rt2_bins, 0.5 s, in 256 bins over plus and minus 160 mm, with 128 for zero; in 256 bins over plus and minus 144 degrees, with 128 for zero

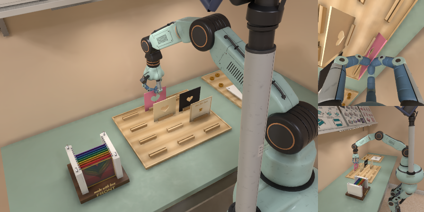R 616 96 106, 0 0 -100, 100 0 0, 0, tips 0 -10 132, 6 4 132, -6 4 132. Base. Camera -340 584 876, 69 -37 -62, -49 -87 -4

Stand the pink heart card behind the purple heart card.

0 126 132 162 128 128 128 255 128 128 128 128 127 127 128 128 128 128 128 128
